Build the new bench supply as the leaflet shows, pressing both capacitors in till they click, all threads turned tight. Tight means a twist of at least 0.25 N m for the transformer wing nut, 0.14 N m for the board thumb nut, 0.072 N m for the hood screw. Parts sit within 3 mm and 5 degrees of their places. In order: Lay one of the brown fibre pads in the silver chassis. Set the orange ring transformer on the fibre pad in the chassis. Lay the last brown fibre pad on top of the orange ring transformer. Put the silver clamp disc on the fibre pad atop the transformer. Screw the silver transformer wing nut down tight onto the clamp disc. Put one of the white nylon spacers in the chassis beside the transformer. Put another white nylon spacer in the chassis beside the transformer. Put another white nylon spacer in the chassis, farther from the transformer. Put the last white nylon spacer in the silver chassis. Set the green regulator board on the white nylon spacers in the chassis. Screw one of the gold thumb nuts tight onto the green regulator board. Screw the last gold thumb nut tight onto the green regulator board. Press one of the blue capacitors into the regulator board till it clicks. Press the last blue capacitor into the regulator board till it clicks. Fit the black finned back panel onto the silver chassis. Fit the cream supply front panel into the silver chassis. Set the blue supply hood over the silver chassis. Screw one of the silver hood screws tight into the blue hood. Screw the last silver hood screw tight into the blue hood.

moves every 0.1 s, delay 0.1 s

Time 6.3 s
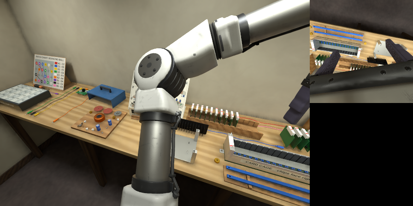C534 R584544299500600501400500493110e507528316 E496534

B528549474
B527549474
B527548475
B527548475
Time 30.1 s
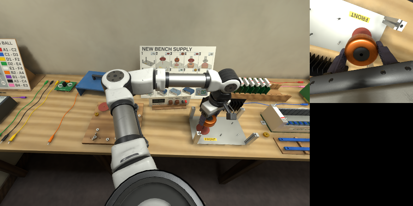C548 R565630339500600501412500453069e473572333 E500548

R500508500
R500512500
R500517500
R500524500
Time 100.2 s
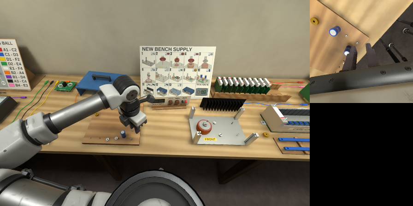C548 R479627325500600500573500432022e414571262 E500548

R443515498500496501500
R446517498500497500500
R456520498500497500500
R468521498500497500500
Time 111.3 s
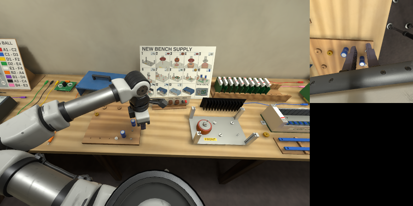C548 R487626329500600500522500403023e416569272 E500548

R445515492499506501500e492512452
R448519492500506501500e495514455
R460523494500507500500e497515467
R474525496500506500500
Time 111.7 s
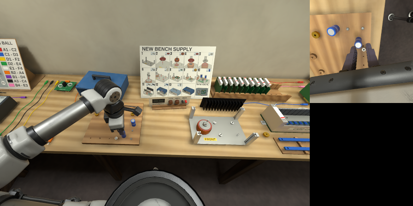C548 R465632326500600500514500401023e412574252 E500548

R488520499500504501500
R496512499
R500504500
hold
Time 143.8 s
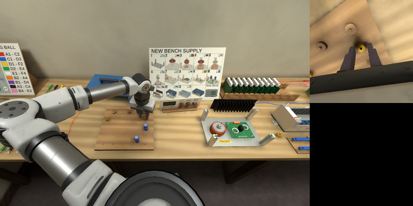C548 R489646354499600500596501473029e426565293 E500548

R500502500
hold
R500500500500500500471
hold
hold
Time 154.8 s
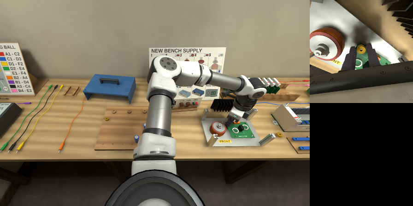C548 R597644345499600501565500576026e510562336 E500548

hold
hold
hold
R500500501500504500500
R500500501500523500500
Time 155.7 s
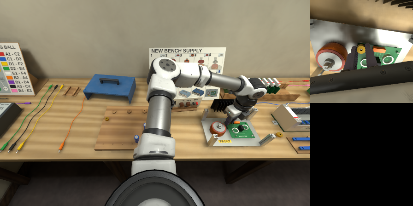C548 R597644345499600501596500527019e509564337 E500548

R500500501500559500500
R500500501500559500500
R500500501500559500500
R501500501500560500500
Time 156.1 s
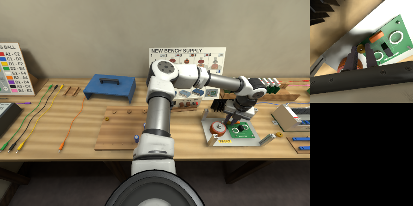C548 R597644345499600501580501440019e509566337 E500548

R501500501500560500500
R501500501500559500500
R501500501500559500500
R501500501500559500500
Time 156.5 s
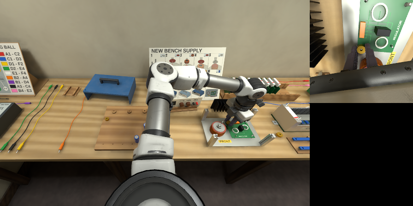C548 R597644345499600501512501401019e508568337 E500548

R501500501500559500500
R501500501500559500500
R501500500500560500500
R501500500500560500500
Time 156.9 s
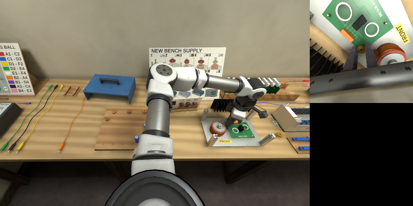C548 R597644345499600501444501417019e508569337 E500548

R501500500500559500500
R501500500500559500500
R501500500500559500500
R500500500500559500500
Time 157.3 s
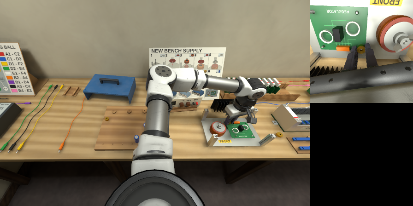C548 R597644345500600501400500495019e508571337 E500548

R500500500500559500500
R500500500500559500500
R500500500500555500510
R500500500500536500507
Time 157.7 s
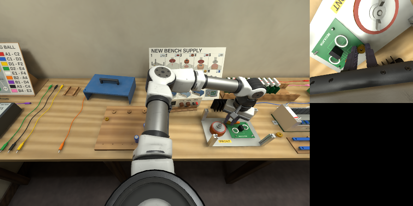C548 R597644345500600501421499561019e507572337 E500548

R500500500500515500500
hold
hold
hold
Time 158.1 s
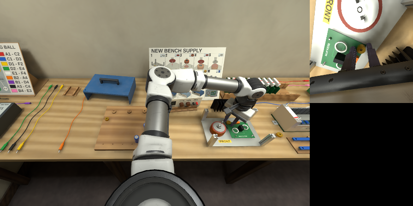C548 R597644345500600501436499577026e507572337 E500548

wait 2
R500500500500477500500
R500500500500455500500
R500500500500443500500
R500500500500442500500
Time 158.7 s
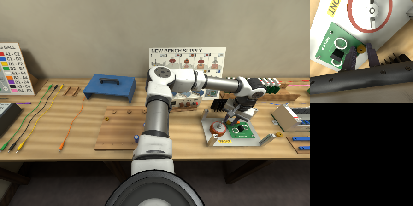C548 R597644345500600501417499555026e507572337 E500548

R500500500500441500500
R500500500500441500500
R500500500500441500500
R500500500500442500500e500501500
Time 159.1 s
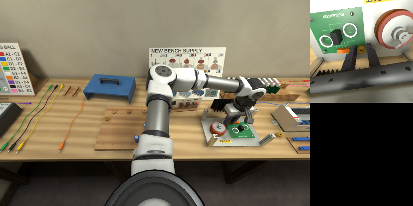C548 R597644345500600501403500478026e508570337 E500548

R500500500500442500500
R500500500500442499500
R500500500500441499500
R500500500500441500500
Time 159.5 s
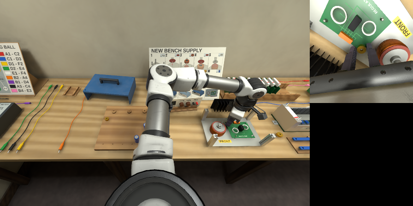C548 R597644345499600501449501414026e508570337 E500548

R500500500500441500500
R501500500500442500500
R500500500500442500500
R500500500500442500500
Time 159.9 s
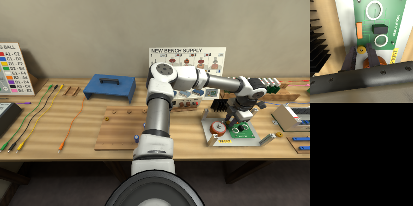C548 R597644345499600501528501404026e508568337 E500548

R500500500500441500500
R500500500500441500500
R500500500500441500500
R500500500500442500500
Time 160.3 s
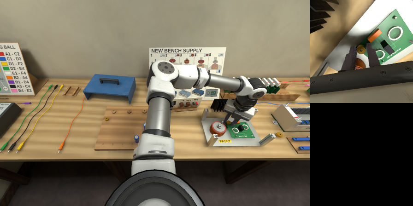C548 R597644345499600501589501454026e509566337 E500548

R500500500500442500500
R500500500500441500500
R500500500500441500500
R500500500500445500500e500498500
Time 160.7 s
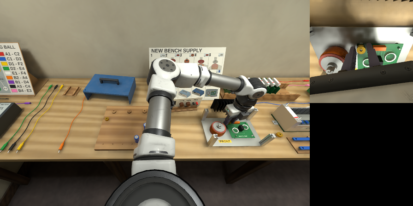C548 R597644345499600500594500533026e509564337 E500548

R500500500500464500500
hold
hold
R500500500500500500474
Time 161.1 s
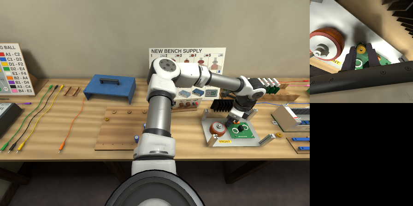C548 R597645345500600500565500576026e509564336 E500548

hold
hold
hold
hold
hold
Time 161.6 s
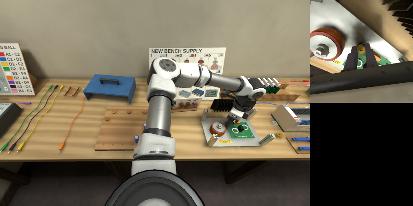C548 R597645345500600500565500576018e509564337 E500548

R500500501501504500500
R500500501501523500500
R500500501500544500500
R500500501500556500500
R500500501500558500500
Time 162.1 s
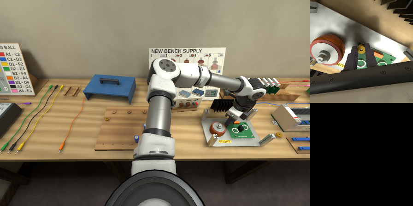C548 R597645345499600501584500554018e509565337 E500548

R501500500500559500500
R500500500500559500500
R500500500500559500500
R500500500500558500500
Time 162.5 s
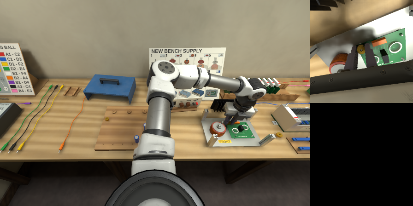C548 R597645345499600501597501476018e509567337 E500548

R500500500500558500500
R500500500500558500500
R500500500500559500500
R500499500500559500500
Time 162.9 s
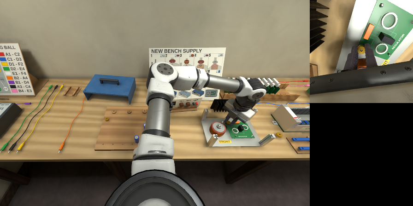C548 R597645345499600501540501409018e508569337 E500548

R500499500500559500500
R500500500500558500500
R500499501500558500500
R500499501500559500500
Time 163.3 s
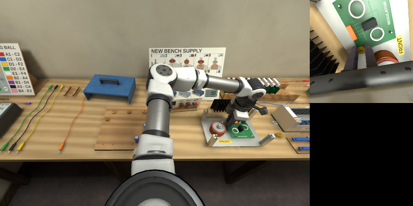C548 R597645345500600501461501408018e508570337 E500548

R500499501500559500500
R500499501500559500500
R500499501500558500500
R500499501500558500500
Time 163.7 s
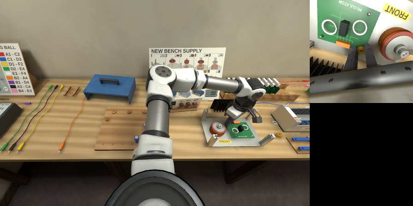C548 R597645345500600501410500456018e508571337 E500548

R500499501501559500500
R500499501501559500500
R500499501501559500500
R500499501500555500510
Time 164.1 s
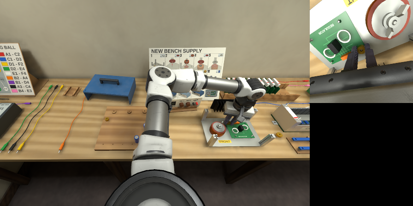C548 R597645345500600501406500535018e507572337 E500548

R501499501500536500508
hold
hold
R500500500
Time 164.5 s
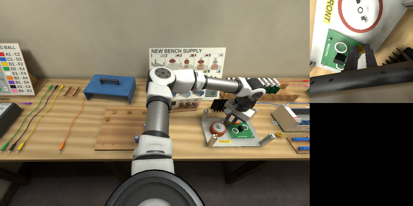C548 R597645345500600500436499577023e508573337 E500548

R500501500500500500500
hold
R500500500
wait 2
R500500500500477500500
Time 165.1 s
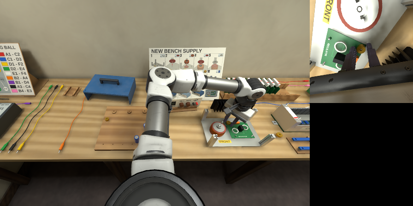C548 R597645345500600500436499577026e508572337 E500548

R500500500500455500500
R500500500500443500500
R500500499500442500500
R500500500500441500500
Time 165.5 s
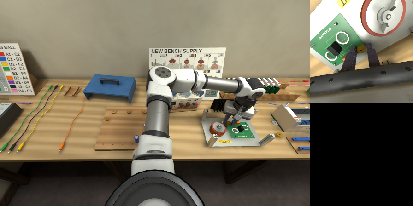C548 R597645345500600501402500518026e508571337 E500548

R500500500500441500500e500501500
R500500500500441500500
R500500500500442500500
R500500500500442500500
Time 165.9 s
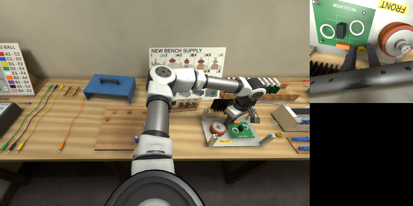C548 R597645345500600501414500449026e508571337 E500548

R500500500500442500500
R500500500500441500500
R500500500500441500500
R500500500500441500500
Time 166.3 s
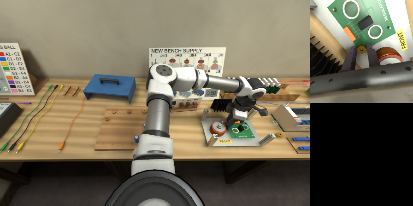C548 R597645345499600501477501403026e508570337 E500548

R500500500500442500500
R500500500500442500500
R500500500500442500500
R500500500500441500500
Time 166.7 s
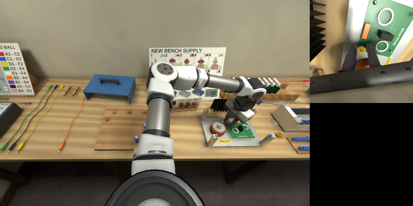C548 R597645345499600501563501422026e509568337 E500548

R500500500500441500500
R500500500500441500500
R500500500500442500500e500499500
R500500500500442500500
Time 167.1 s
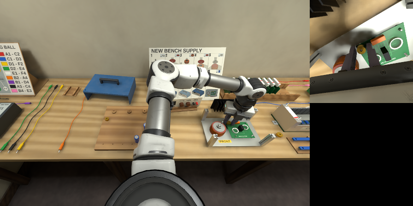C548 R597645345499600501599501483026e509566337 E500548

R500500500500441500500
R500500500500441500500
R500500500500445500500
R500500500500464500500
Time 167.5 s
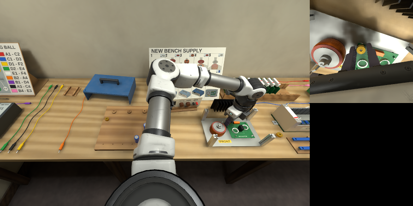C548 R597645345500600501580500560026e509565337 E500548

hold
hold
R500500500500500500474
hold
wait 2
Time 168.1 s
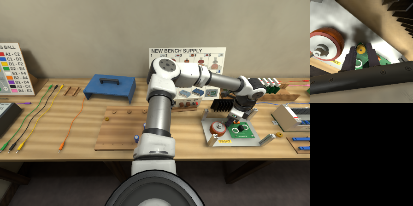C548 R597645345500600501565500576026e509564336 E500548

hold
hold
R500500501500504500500
R500500501500523500500
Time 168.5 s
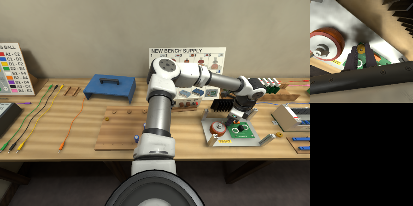C548 R597645345500600500565500576017e509564337 E500548

R500500501500544500500
R500500501500557500500
R500500501500559500500
R500500501501560500500
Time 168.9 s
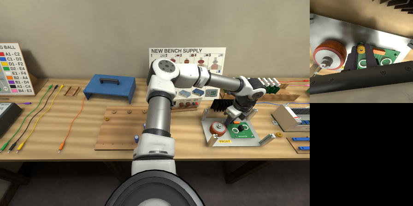C548 R597645345500600500593500536017e509565337 E500548

R500500501501560500500
R500500501500560500500
R500500501500560500500
R501500501500560500500
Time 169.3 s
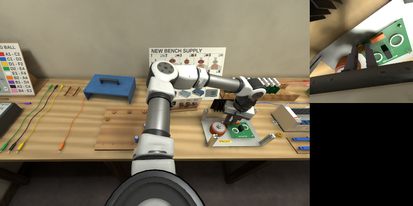C548 R597645345499600501590501456017e508567337 E500548

R501500501500560500500
R501500501500559500500
R501500501500559500500
R501500501500560500500
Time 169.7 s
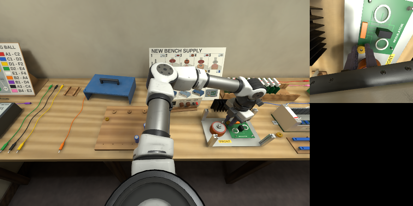C548 R597645345499600501519501402017e508569337 E500548

R501500501500560500500
R501500501500560500500
R501500500500560500500
R501500500500560500500
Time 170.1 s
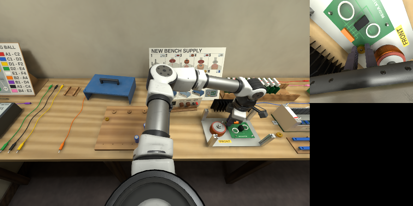C548 R597645345499600501449500414017e508570337 E500548

R501500500500560500500
R501500500500560500500
R500500500500560500500
R500500500500560500500
